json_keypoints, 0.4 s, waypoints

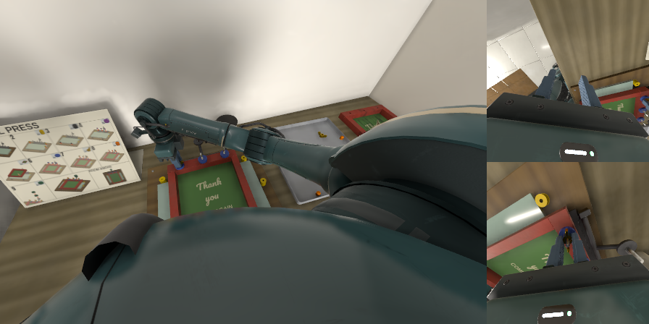R 521 -17 893, 0 -1 -100, 91 -42 0, 17. L 318 350 1036, -1 0 -100, 71 -71 -1, 45. Base. Head -31 53. Camera 93 -38 1364, 52 -31 -80, -51 -86 0
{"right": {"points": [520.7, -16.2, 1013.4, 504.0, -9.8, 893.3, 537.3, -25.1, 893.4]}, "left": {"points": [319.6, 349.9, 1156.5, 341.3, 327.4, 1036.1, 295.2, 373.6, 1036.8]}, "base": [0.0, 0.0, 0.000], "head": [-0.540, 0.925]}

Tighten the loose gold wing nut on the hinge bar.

{"right": {"points": [519.3, -15.3, 1012.4, 510.5, -11.3, 892.4, 527.6, -21.6, 892.4]}, "left": {"points": [319.5, 350.1, 1156.4, 341.3, 327.5, 1036.1, 295.1, 373.7, 1036.8]}}
